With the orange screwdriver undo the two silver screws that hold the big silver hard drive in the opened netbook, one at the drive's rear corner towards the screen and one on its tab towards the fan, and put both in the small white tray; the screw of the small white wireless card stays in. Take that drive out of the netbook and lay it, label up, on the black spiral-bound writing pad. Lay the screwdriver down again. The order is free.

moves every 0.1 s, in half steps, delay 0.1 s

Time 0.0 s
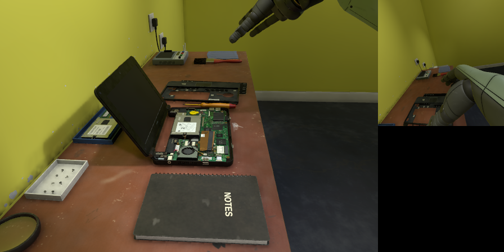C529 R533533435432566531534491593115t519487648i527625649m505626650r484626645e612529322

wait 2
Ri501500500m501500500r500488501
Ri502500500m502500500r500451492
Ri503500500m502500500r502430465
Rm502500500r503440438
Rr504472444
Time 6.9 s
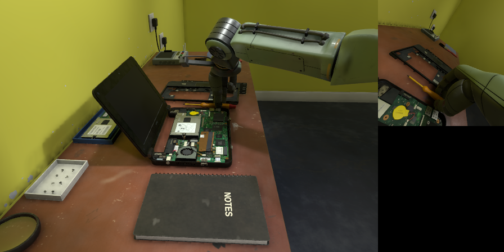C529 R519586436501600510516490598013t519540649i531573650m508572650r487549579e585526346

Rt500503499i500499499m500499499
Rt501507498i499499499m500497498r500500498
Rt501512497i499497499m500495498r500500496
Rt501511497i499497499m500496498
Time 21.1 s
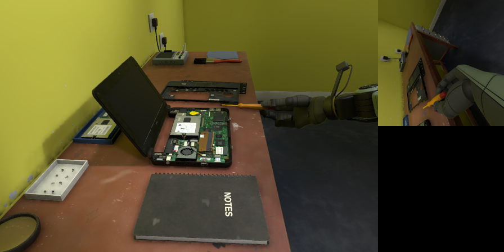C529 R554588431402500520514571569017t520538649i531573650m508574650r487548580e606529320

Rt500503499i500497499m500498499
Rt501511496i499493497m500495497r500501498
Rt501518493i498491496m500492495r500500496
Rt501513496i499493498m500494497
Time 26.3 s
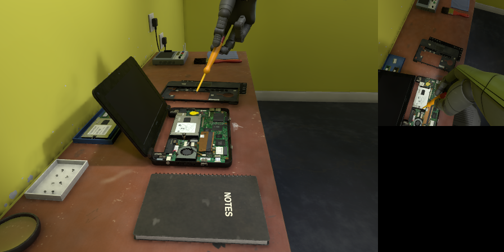C529 R516538419460572444525568569006t520543648i531567650m508570650r486552567e585491360

R474486470519496470500t500504499r500500501
R471488466522498472500t500506499i499497499m500496498
R470492462524500473500t500509497i499496498m500494497
R467494459527502476500i499496499m500495498r500500499
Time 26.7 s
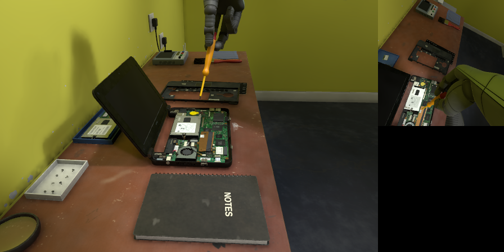C529 R511535413479587455537550579007t520543648i531567650m508570650r486552568e577490356

R464496456528502480500t500508498
R463500452530504482500t500509498m499494498
R460504450531506484500i499495498
R460508448532508488500t500508498i499496499m500495498
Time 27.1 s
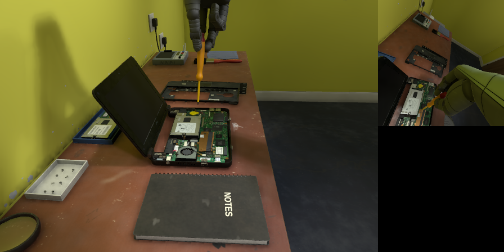C529 R504535405494597476545524586006t520543648i531567650m508569650r486552568e571490349

R463510452531508492500t500505498i499497499m500497498
R468516457528508495500t500504499i499499500m500498499r500500501
R474520465520506497500t499503499r500499502
R481526476512502499500t499502499r500499504
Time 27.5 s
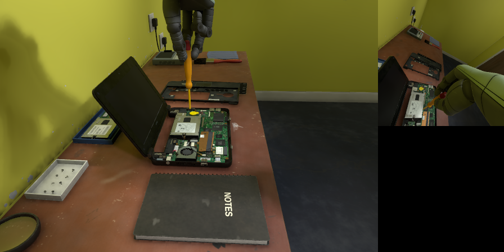C529 R496538395500600500551500586006t520543648i531567650m508569650r486552568e566489342

R488530485i500499499m500498499r500499504
R495530489500500500500r500499504
R496526491t500504499i500499499
R496518493t500508498i499497499m500496498
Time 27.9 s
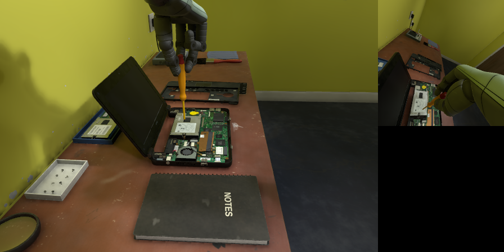C529 R493544391501600505552495585007t520542648i531567650m508569650r487550572e564488340

R499510496t501512497i499495499m500494498r500501498
Rt501513496i499494498m500493497r500501497
Rt501511497
Rt500508498i499495499m500495498r500501497
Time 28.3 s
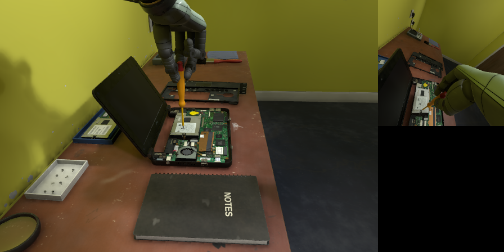C529 R493547390501600505552495585005t520544648i531567650m508569650r486551572e564488339

R500500500t500507498i499497499m500496498r500501497
R500500500500498500500t500505498
R500500500500494500500t500504499i499498499m500497499r500499500
R502502499500486500500t500503499i499499499m500498499r500499502
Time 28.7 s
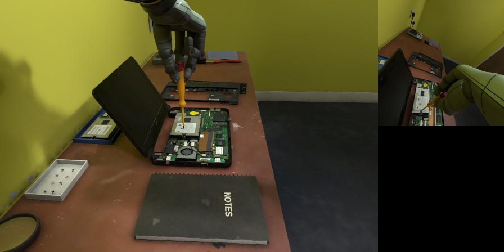C529 R493547390501600505552495585006t520543648i531567650m508569650r486552568e564488339

R504502499500478500500t500504499m500497499r500499503
R502502499500472500500m500498499
R502504499499468498500t500506499i500497500m500496499
R502504499499466498500t500507498i500496499m500496498r500500499
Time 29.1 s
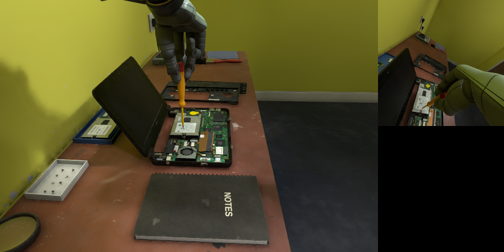C529 R493547390501600505538495592007t520543648i531568650m508569650r486550571e569491338

R502504499498466501500t500508498m500495498r500501498
R502504499498466501500t500506498i499497499m500496498r500501497
R504504499500466500500t500504499i499498500m500497499r500500499
R504504499500468500500t500503499i499499500m500498499r500499501
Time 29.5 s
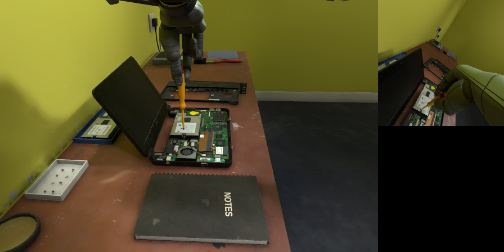C529 R493548390501600504512496599006t520543649i531567650m508569650r486551569e577494336

R502504499498468501500t499502499r500499503
R500504500498472501500i500499499r500499504
R502504501500482500500t499502500m500499500r500499504
R500500500501490502500t500503499m500498499r500499503
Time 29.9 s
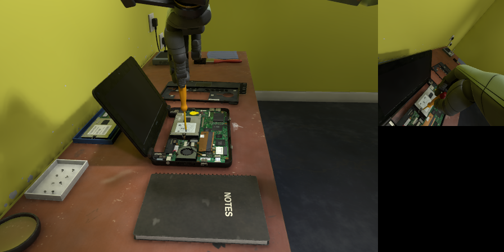C529 R494549390500600503489497599007t520542648i531567650m508569650r487550571e584495335

R500500500t500506498i499498499m500497498r500500501
Ri499498500r500501499
Rm500496499r500501498
Rt501509498i499496499m499495498r500501497
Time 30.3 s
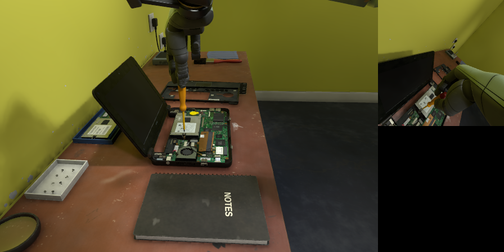C529 R494549390500600503484497599007t520543648i531568650m508570650r487550574e586496335

Rt501511497i499494498m499493498r500501497
R499502498t501509497i499495498m500494497r500501497
R499502496t500506499i499497499m500497499r500501497
R499502496t500503499i499499499m500498499r500500499
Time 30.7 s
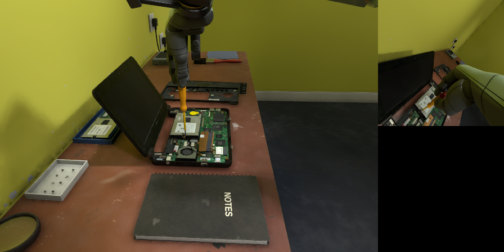C529 R494549390499600503484497599005t520544648i531567650m508569650r486551570e586496335

Rr500499501
Rt500503499r500499503
R500500500i500498500r500499503
Rt500505499
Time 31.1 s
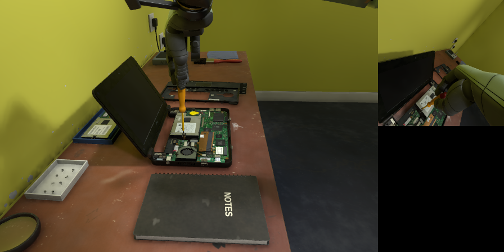C529 R493550390499600503484497599007t520543648i531568650m508569650r487551570e586496335

Rm500497499
Rt500504499m500498499
Rt500503499
hold
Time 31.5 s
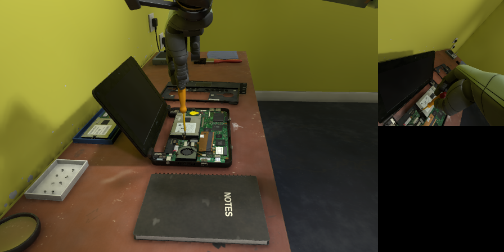C529 R493550390499600503484497599007t520543649i531568650m508569650r487550572e586496335

Rt500502499m500498499r500500501
Ri499499499r500499502
hold
Rt500504499
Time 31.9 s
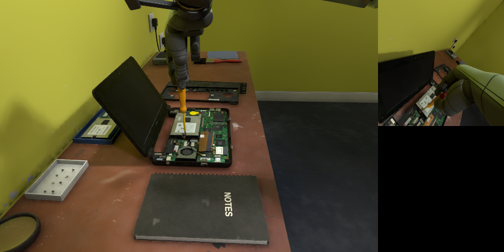C529 R493550390499600503484497599007t520542648i531567650m508569650r487549573e586496335

Rt500506499i500497500m500497499
Rt500508498i499496499m500496498r500501498
Rr500501497
Rt500510497i499495498m500495498
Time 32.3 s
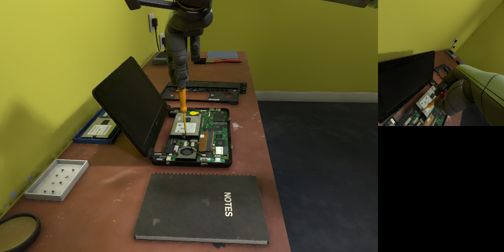C529 R493550390499600503484497599006t520543648i531567650m508569650r487550573e586496335

Rt501512496i499494498m500494497r500501497
Rt501513496r500501497
hold
Rt500512496r500501498
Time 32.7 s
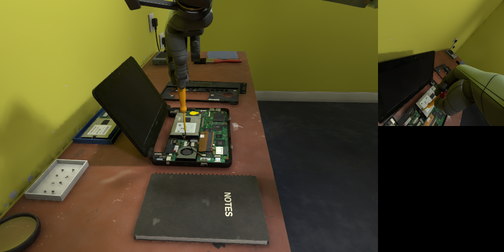C529 R493550390499600503484497599005t520544648i531567650m508569650r486551569e586496335

Rm500493497
hold
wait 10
R499500502
R497500503
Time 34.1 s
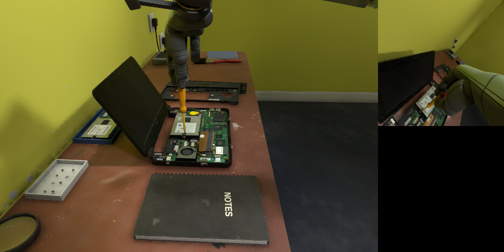C529 R493550390499600503484497599005t520544648i531567650m508569650r486552567e586496335

R497498503
R499498502
hold
hold
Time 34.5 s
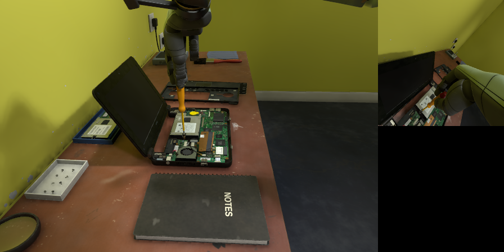C529 R493550390499600503484497599005t520544648i531567650m508569650r486552567e585496335

R500502500
R500504500
hold
R501502502
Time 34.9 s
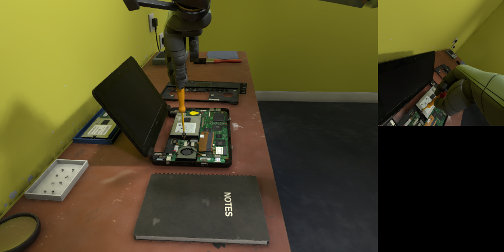C529 R493550390499600503484497599005t520544648i531567650m508569650r486552567e585496335

R501504502
R500504500
Rt501512496i498493497
R502504499t501514495i498492497m499492497
Rt501516494m499491496
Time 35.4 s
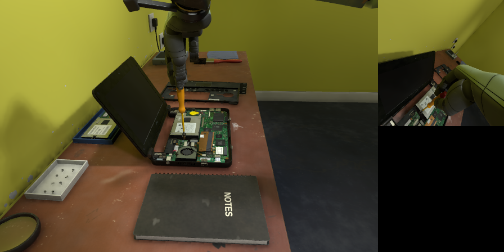C529 R493550391499600503484496599005t520544648i531567650m508569650r486552567e585496335

Rt501517494i498491497
hold
R503506497500500500500
R505506497501500502500
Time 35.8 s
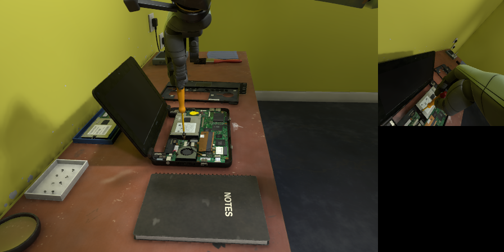C529 R493550391499600504484496599004t520545648i531567650m507569650r486552567e585496335

R505506497501500504500
R506508498503498503500
R504508499502488501500
R504508499500478500500
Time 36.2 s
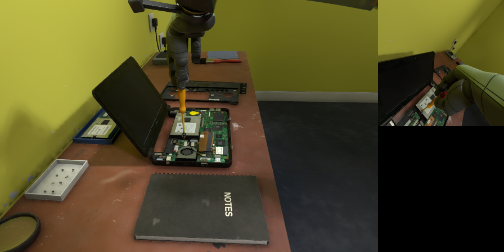C529 R493551390497600506482494598004t520545648i531567650m507569649r486552567e587496335

R504508499498474501500
R502506499498472501500
R502506501500472500500
R502508501500472500500
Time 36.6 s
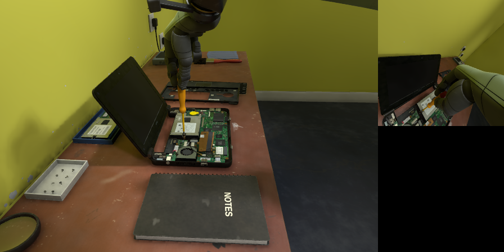C529 R494551390496600504463494593004t521545648i531567650m507569649r486552567e592497334

R502506499500472500500
R504506499500472500500
R504506501498472501500
R502506501498472501500t498516495
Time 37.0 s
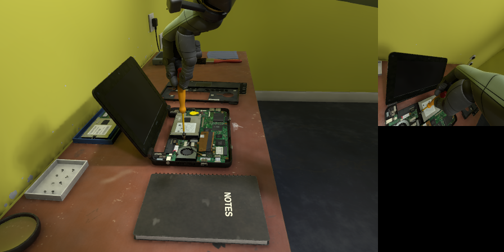C529 R494551390495600504445494583003t522545648i531567650m507568649r486552567e597498333

R502506499500472500500
R502506499500474500500
R502506499500484500500
hold
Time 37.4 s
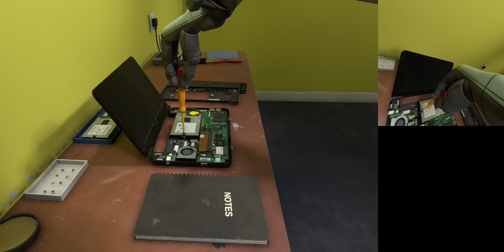C529 R494551390494600503430494571003t522546648i531568650m507568649r486552567e599498333

hold
R500504500t496515494i498489496
R502500499498500499500
R502498499498506499500
R500498500500514500500
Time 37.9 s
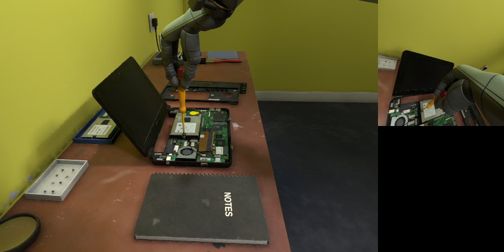C529 R494550390495600502429494570003t522546648i532567650m507568649r486552567e599498333

R498498499502524499500
R498498499502532499500i497493497
R498498499500536500500
R499500498500536500500
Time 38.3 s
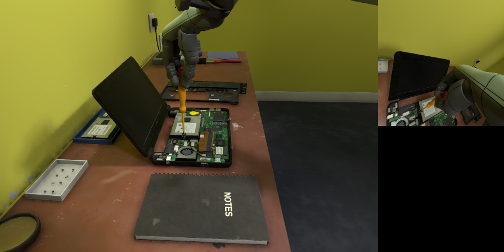C529 R494550390495600504442494582003t519545648i531565650m507569650r486552567e598498333

R499500498502536499500
R498498499502536499500
R498500499502534499500
R498500499502528499500
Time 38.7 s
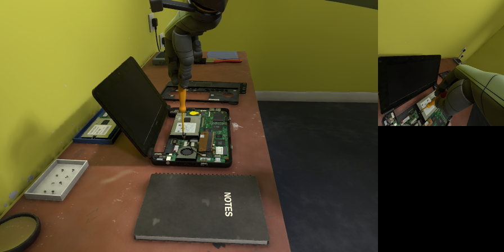C529 R494550390496600506467493594003t519545648i530566650m507569650r486552567e593497334

R499500498500520500500
R500500500500512500500
R500500500499506498500t500512496i499493498m501492497
Rt499509497i499495498m501493497
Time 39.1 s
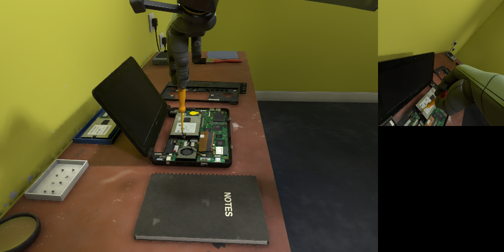C529 R494550390496600507483493598003t519545648i530566650m507570650r486552567e588496334

R500500500
Rt499510497
hold
R504500501
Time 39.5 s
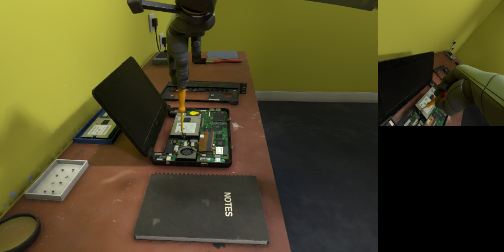C529 R494550390497600507484493598004t519545648i531565649m508570650r486552567e588496334

R507500502
hold
R502500501
hold
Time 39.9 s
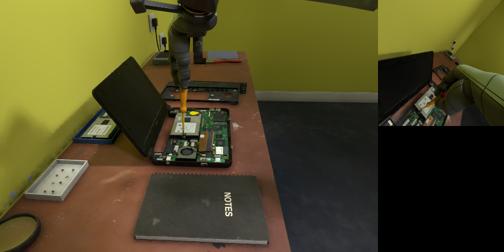C529 R495550390497600507484493598004t519545648i531565649m508570650r486552567e588496334

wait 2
R501498498
Rt500511497
R501500498
R501500498
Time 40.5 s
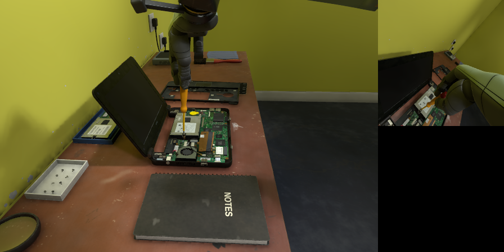C529 R495550390497600507484493598004t519545648i531565649m508570650r486552567e589496334

hold
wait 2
R502500499
hold
Rt501510496m499491496
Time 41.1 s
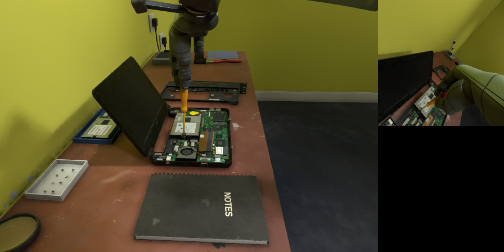C529 R495550389497600507484493598004t519545648i531566650m508570650r486552567e589497334

hold
hold
R498500499
hold
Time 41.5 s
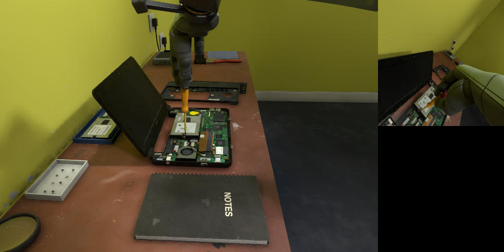C529 R495550389497600507484493598004t520545648i531566650m507569650r486552567e589497334

hold
hold
R499500502
R497502503
hold
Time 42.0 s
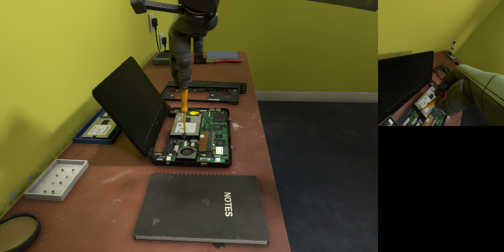C529 R495550390497600507484493598004t520545648i531566650m507569650r486552567e589496334

hold
R501500502
hold
hold
hold
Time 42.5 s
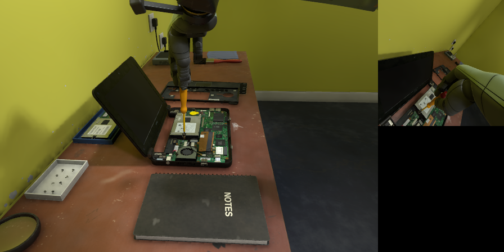C529 R494550390497600507484493598004t520545648i531566650m507569650r486552567e588496334

hold
R500498500
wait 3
R498500501
hold
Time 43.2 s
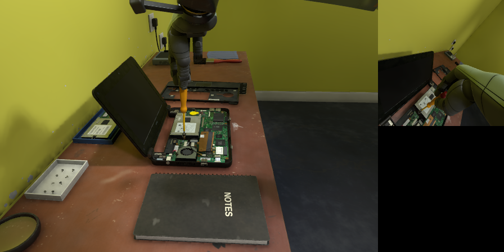C529 R494550390497600507484493598004t520545648i531566650m507569650r486552567e588496334

R500500500
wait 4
R500498500
hold
hold
hold
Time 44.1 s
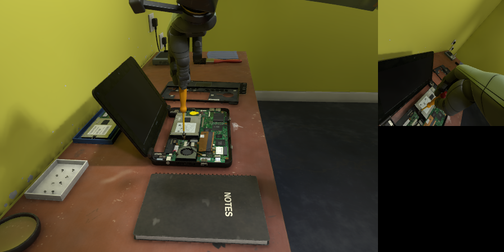C529 R494550390497600507484493598004t520545648i531566650m507569650r486552567e588496334

hold
hold
hold
R499500498
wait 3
R502500499500498500500
hold
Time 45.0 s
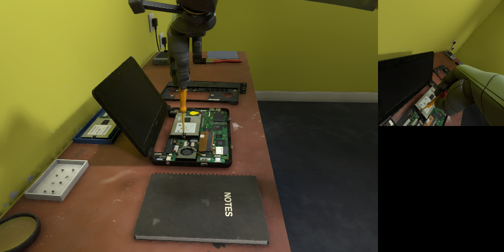C529 R494550390497600507484493598004t520545648i531566650m507569650r486552567e588496334

hold
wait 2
R501500502
hold
hold
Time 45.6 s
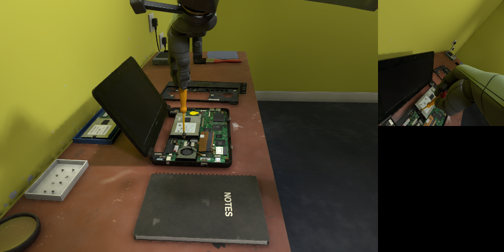C529 R494550390497600507483493598004t520545648i531566650m507569650r486552567e588496334

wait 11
R499498498
hold
hold
hold
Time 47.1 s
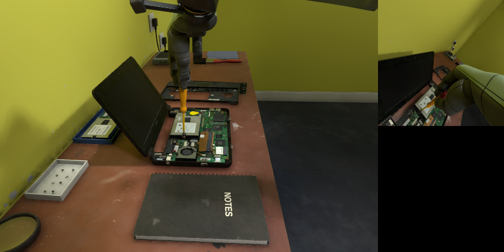C529 R494550390497600507483493598004t520545648i531566650m507569650r486552567e588496334

hold
hold
R498500501501500498500
R496500501501500496500
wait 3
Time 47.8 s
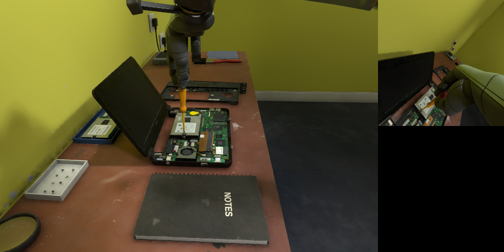C529 R494550390499600507483493598004t520545648i531566650m507569650r486552567e587496334

R499500498502500499500
R497500497
R497500497501500498500
hold
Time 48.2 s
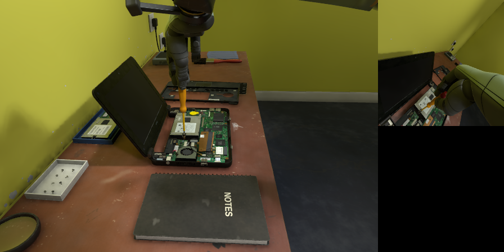C529 R494550390500600508483492598004t520545648i531566650m507569650r486552567e587496334

hold
hold
hold
R503498497501500504500
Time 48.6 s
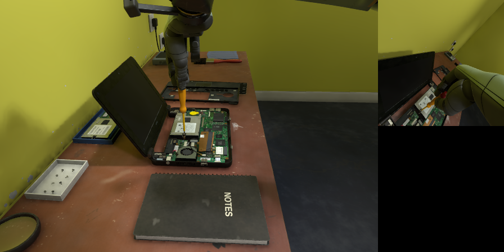C529 R494550389501600508483492598004t520545648i531566650m507569650r486552567e586496334

R505500497502500506500
hold
R502500499
hold
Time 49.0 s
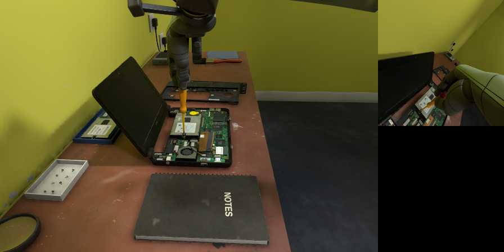C529 R494550389498600509483491598004t520545648i531566650m507569650r486552567e588496334

hold
hold
R501500498502500499500
R503500495504500501500
